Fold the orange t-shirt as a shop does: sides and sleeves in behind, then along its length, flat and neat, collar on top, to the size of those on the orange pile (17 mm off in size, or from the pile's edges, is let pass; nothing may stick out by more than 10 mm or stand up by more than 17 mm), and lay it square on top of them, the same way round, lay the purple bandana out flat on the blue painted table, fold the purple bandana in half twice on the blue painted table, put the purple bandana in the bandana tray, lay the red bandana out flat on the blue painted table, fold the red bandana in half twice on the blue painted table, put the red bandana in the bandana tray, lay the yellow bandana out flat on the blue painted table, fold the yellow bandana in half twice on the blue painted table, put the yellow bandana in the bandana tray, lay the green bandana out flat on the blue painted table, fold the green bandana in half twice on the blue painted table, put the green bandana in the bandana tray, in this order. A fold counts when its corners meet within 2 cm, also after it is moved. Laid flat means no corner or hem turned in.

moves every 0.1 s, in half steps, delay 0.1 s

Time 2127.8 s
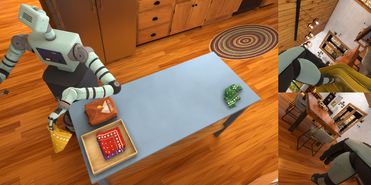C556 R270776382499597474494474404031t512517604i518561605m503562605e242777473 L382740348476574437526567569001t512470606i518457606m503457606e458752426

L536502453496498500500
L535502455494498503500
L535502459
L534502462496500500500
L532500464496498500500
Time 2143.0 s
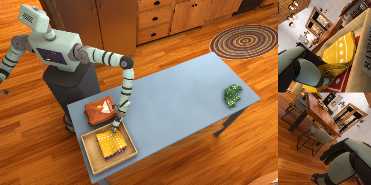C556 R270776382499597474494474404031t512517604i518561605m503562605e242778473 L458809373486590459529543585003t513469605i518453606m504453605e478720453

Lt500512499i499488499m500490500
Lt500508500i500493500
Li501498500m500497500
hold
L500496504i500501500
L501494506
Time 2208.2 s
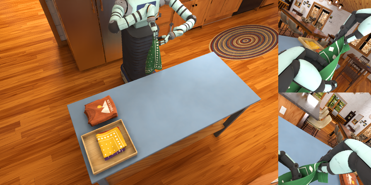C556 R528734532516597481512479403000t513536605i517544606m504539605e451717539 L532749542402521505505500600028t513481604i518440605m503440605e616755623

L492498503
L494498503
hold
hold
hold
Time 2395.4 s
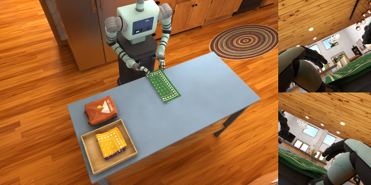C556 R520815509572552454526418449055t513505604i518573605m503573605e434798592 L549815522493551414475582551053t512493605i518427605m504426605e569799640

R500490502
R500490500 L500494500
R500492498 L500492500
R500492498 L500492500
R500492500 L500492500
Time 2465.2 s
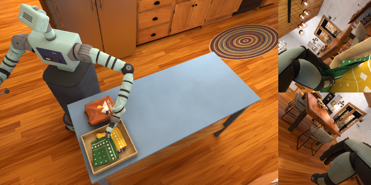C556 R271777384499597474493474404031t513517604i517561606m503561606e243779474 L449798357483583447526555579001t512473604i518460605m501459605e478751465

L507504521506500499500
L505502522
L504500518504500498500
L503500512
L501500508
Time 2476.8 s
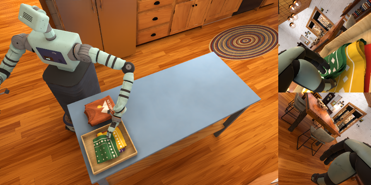C556 R271777384499597474493474404031t513517604i517561606m503561606e243779474 L451808363486590458528544585022t513478604i518443605m504443605e479746464

L501494506t500504500i500496500m500496500
L501492506
L501492508
L501492510t500503500i500498500m500497500
L501488510t500503500i500497500m500497500
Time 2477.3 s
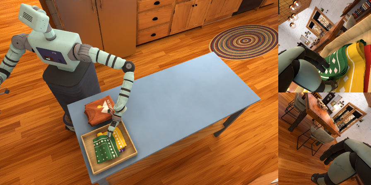C556 R271777384499597474493474404031t513517604i517561606m503561606e243779474 L451807364486590458528544585030t513482604i518439605m503440605e480745466

L501486510
L501486508
L499488508
L499492506
hold
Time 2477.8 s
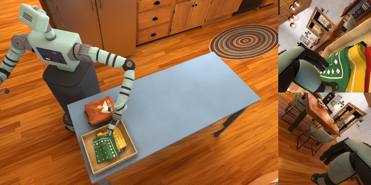C556 R271777384499597474493474404031t513517604i517561606m503561606e243779474 L452805366486590458528544585035t513484604i518436605m503437605e480743467

hold
L500492504t500503500i500498500m500497500
L501486506t500505500i500495500m500495500
L501482508i500496500
L501478508
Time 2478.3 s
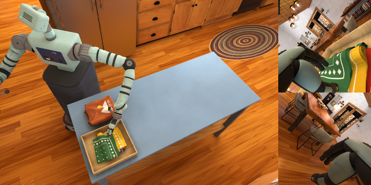C556 R271777384499597474493474404031t513517604i517561606m503561606e243779474 L452803367486590458528545585041t512487604i518434605m503433605e481741468

L503476510
L503478512
L501486508
hold
hold
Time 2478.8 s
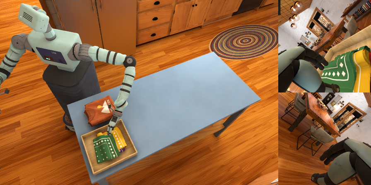C556 R271777384499597474493474404031t513517604i517561606m503561606e243779474 L453799368486590458528544585044t512489604i518432605m503432605e482737470

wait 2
L499494504502500500500t500504500i500496500m500497500
L501490512t500509500i500491500m500491500e502482502
L508486517502496500500t500510500i500490500m500491500e501456496
L513482521504492500500m500493500e498560553
L515482526508490499500e497596577
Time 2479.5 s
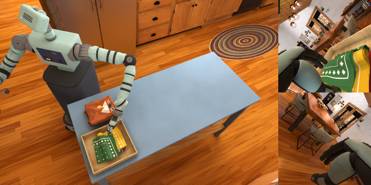C556 R271777384499597474493474404031t513517604i517561606m503561606e243779474 L454798370487590459526543586058t512496604i518425605m503425605e482732469

L538486532509480495500
L526482531510484497500
L522484530510484499500
L522486532512482499500
L524486533512482499500
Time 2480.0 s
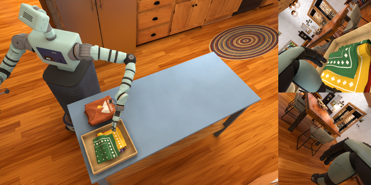C556 R271777384499597474493474404031t513517604i517561606m503561606e243779474 L460795378493594466516535592065t512500604i518422605m503422605e481746484

L524486531512484499500
L522488530512484497500
L520490528510486497500
L515490522508488499500
L512492519508490499500
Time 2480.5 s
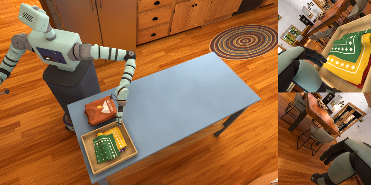C556 R271777384499597474493474404031t513517604i517561606m503561606e243779474 L467792386499597475501525597065t512500604i518422605m503422605e481744491

L510492513506492499500
L505494509
hold
hold
Rt500499500i500501500 L498492502
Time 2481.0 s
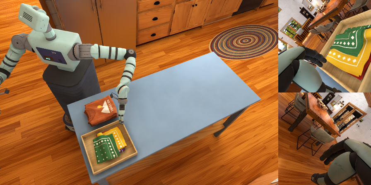C556 R271777384499597474493474404031t513517604i517561606m503561606e243779474 L470791389501598480496520598065t512500604i518422605m503422605e481743493

Rt500494500i500506500m500506500 L499486504t500506500i500494500m500494500
Rt500488500i500512500m500512500 L497478504t500511499i500489499m500488500
Rt500484500i500516500m500516500 L497472504498500498500
Rt500482500i500518499m500518499 L497464506496500499500
Rt500482498i500518498m500518499 L497458506496502500500
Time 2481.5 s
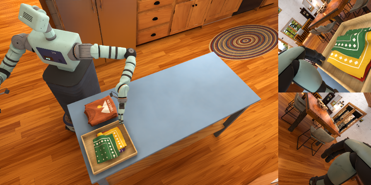C556 R271777384499597474493474404051t512508605i517572606m503572606e243779474 L469787389501598479496521598081t512509604i518412604m503412606e482741493

L497456506496502500500
Rt500493499i500506499m500507500 L497454506
L497452506496502500500
L497452506e499502508
L497454506496500499500e497518506
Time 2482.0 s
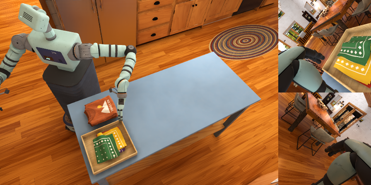C556 R271777384499597474493474404081t512490603i518589604m503589605e243779474 L469776390501597476497524597081t512511603i518411604m503410605e482736496

L497458504e499512504
L499464506498502500500e500496504
L497468506498502500500
L497476504
L498484502498500500500
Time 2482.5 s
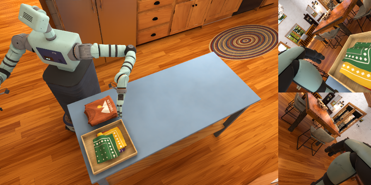C556 R271777384499597474493474404081t512490603i518589604m503590605e243779474 L468766391501596473498527596081t512511603i518411604m503410605e481737498

L498490502
hold
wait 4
R496498502
hold
hold
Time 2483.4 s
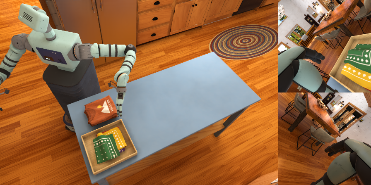C556 R270777384499597474493474404081t512490603i518589604m503590605e243779474 L468764391501596473498527596081t512511603i518411604m503410605e481737498

hold
B497500500
B487500500
B474500500
B461500500
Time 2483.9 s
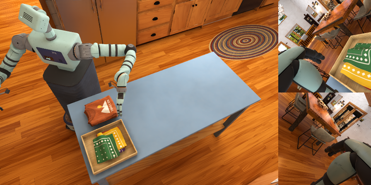C556 R271778386499597475493475404081t512490603i518589604m503590605e243779476 L469765393501596473498527596081t512511603i518411604m503410605e482737500

B451500499
B444500499
B441500500
B441500500
B444500499
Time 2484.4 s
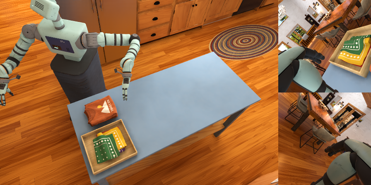C556 R278776417499596474493473404081t512490603i518589604m503590605e249779503 L476764424501596472498528596081t512511603i518411604m503410605e488737527

B450500499
B459500500
B471500500
B485500500
hold
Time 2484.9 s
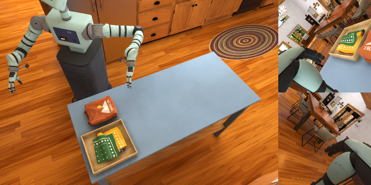C556 R284776440498596473493473404081t512490603i518589604m503590605e256779527 L481763447500596472498528596081t512511603i518411604m503410605e494737550

hold
hold
hold
hold
hold
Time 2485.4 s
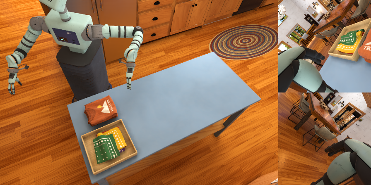C556 R283777437499597474493474404081t512490603i518589604m503590605e256779528 L481764444501596473498527596081t512511603i518411604m503410605e495737551

hold
L498498498
hold
hold
hold
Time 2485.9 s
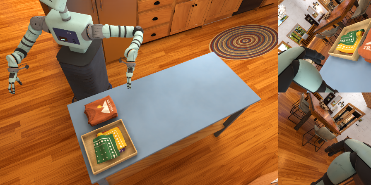C556 R283777438499597474493474404081t512490603i518589604m503590605e256779528 L481764445501596473498527596081t512511603i518411604m503410605e495737551

hold
hold
hold
hold
hold
